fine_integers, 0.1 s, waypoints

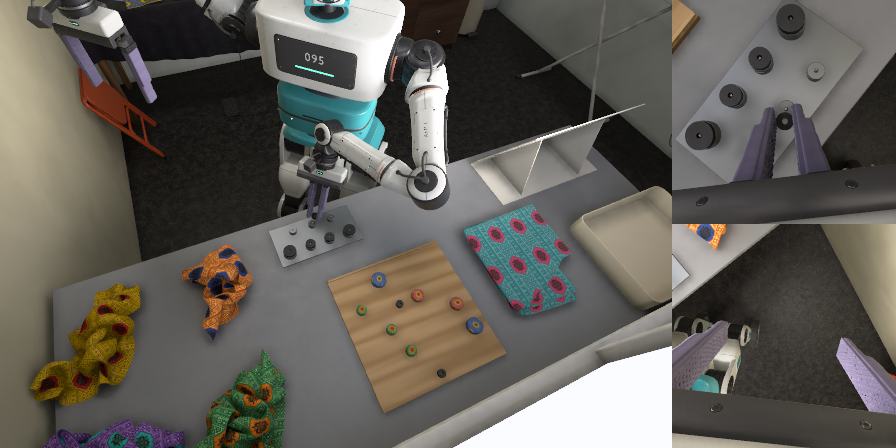R 385 -356 424, 0 0 -100, 0 -100 0, 128. L 318 65 56, 40 -1 -92, -2 -100 0, 19. Base. Camera 858 283 954, -50 -14 -85, -34 94 5
38497,-35619,42409,31409,-10,-5,12800,31809,6462,5607,30727,-321,6470,1915,0,0,0

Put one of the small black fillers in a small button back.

38457,-35631,42429,31416,-10,-1,12800,31622,6224,5473,30724,-227,6431,1223,3,2,1
